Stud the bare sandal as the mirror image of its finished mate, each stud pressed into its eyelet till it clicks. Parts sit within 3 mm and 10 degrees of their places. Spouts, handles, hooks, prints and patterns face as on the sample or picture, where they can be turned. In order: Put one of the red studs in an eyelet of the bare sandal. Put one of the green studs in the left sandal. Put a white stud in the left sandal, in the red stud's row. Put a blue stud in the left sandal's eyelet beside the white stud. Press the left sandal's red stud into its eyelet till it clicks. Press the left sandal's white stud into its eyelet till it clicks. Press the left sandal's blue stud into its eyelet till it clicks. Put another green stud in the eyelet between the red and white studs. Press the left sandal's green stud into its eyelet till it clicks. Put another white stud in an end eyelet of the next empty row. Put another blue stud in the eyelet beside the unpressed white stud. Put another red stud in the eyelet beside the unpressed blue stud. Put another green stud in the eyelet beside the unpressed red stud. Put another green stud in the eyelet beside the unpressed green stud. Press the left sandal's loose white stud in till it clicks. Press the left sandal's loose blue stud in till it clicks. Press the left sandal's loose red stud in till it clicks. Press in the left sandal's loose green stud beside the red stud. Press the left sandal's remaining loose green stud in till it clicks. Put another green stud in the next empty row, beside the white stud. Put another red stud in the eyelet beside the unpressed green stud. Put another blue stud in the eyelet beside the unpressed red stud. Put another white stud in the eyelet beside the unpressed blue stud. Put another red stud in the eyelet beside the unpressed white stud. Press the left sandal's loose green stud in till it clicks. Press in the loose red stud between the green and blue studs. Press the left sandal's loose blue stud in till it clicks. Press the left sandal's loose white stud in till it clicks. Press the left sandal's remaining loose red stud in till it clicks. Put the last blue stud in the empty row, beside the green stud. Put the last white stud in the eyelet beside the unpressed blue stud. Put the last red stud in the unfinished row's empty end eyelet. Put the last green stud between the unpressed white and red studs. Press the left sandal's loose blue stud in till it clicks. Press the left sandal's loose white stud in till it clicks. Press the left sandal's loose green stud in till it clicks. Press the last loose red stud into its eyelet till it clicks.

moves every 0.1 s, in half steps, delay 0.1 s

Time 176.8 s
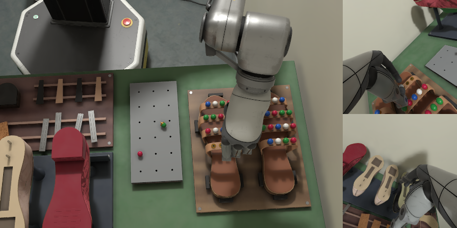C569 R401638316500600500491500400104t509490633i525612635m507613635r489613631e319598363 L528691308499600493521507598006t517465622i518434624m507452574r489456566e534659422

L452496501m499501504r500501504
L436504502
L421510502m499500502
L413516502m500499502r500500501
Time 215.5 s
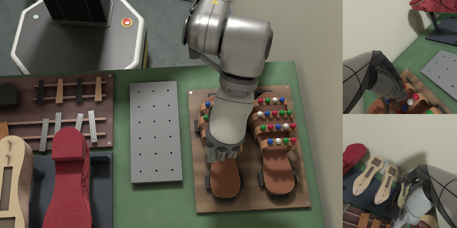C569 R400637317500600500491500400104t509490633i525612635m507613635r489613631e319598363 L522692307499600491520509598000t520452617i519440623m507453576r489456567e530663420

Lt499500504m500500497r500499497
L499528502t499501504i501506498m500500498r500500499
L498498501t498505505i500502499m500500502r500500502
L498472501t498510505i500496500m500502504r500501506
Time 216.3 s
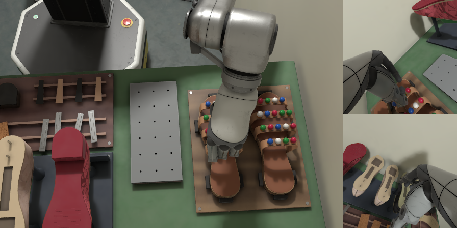C569 R401638316500600500491500400104t509490633i525612635m507613635r489613631e319598363 L522684307499600493520507598006t517465623i518433624m507454579r489457570e533660420

L509434545t498512500i498489500
L508450541t498512503i499489503
L506464534t498511505i500489506
L502478522t497514509i500490508
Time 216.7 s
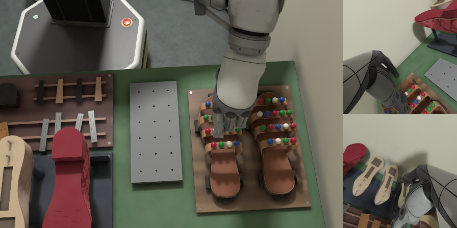C569 R401638317500600500491500400104t509490633i525612635m507613635r489613631e319598363 L523671316499600492520508598028t515480623i516419624m507453580r489457571e538655425

L499490511t498510508i500490508
Lt498512506i500489506
Li500489503
L499498502t498509501i500489501
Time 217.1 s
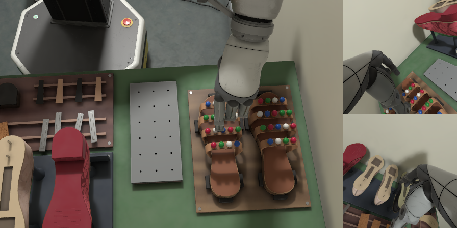C569 R401638316500600500491500400104t509490633i525612635m507613635r489613631e319598363 L524668319499600493520507598050t511494633i516404635m507453580r489457571e539654427

Lt498510500i500490499
hold
Li502496499m499500508r500501503
Lt500502499i505497500m498491530r499500522
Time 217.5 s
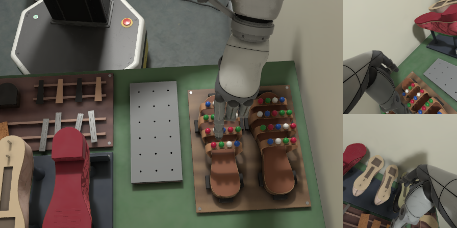C569 R401638316500600500491500400104t509490633i525612635m507613635r489613631e319598363 L524668319499600493520507598068t509506634i516391635m507453580r489457571e539654427

Lt500502499i507498500m498462549r498481548
Lt500503499i507499500m500444544r498446556
Lm501450524r500432537
Lm502470505r501448512
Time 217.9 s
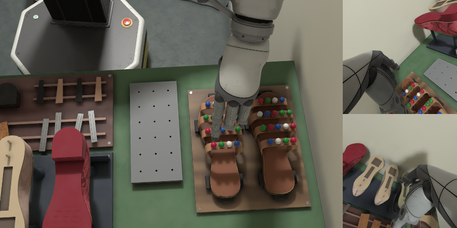C569 R401638316500600500491500400104t509490633i525612635m507613635r489613631e319598363 L524668319499600493520507598086t509509633i523391636m504422629r488441619e539654427

Lm501484501r501479499
Lr501492499
hold
Lr500497500
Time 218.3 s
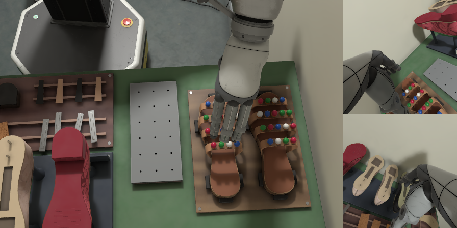C569 R401638316500600500491500400104t509490633i525612635m507613635r489613631e319598363 L524668319499600493520507598104t509510633i525392636m506389635r488390631e539654427

hold
hold
hold
hold
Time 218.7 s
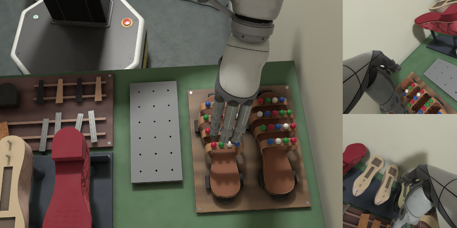C569 R401638316500600500491500400104t509490633i525612635m507613635r489613631e319598363 L524668319499600493520507598104t509510633i525392636m506388635r489387631e539654427

hold
hold
hold
hold
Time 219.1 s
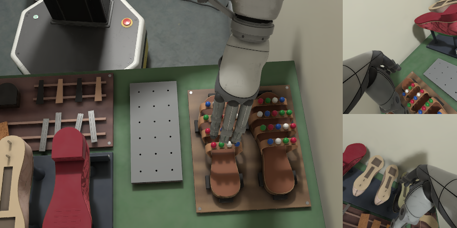C569 R401638316500600500491500400104t509490633i525612635m507613635r489613631e319598363 L524668319499600493520507598104t509510633i525392636m506388635r488387631e539654427

done
